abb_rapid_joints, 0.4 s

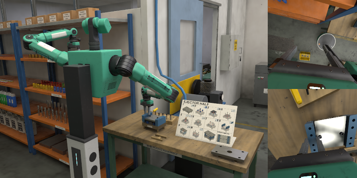R joints 50 27 -76 92 -126 86 67, 545 -93 130, 0 0 -100, -9 -100 0, 28. L joints 42 123 -18 120 125 -100 17, 302 505 642, 0 0 -100, 0 -100 0, 110. Torso joints 867. Base. Camera -1069 -1122 773, 79 57 -22, 58 -82 -4
T_ROB_R: MoveAbsJ [50.1,26.8,-75.7,92.3,-125.5,85.9,67.2], vmax, fine, tool0;
T_ROB_R: g_MoveTo 27.9;
T_ROB_L: MoveAbsJ [41.8,122.6,-18.2,120.3,125.2,-100.0,16.6], vmax, fine, tool0;
T_ROB_L: g_MoveTo 110.0;
Set_torso [866.9];
Set_base [0.0,0.0,0.0];

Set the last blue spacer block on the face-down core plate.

T_ROB_R: MoveAbsJ [50.1,26.7,-75.7,92.2,-125.6,85.9,67.1], vmax, fine, tool0;
T_ROB_R: g_MoveTo 0.0;
T_ROB_L: MoveAbsJ [42.0,122.6,-18.4,120.4,125.2,-100.0,16.5], vmax, fine, tool0;
Set_base [0.0,0.2,0.0];
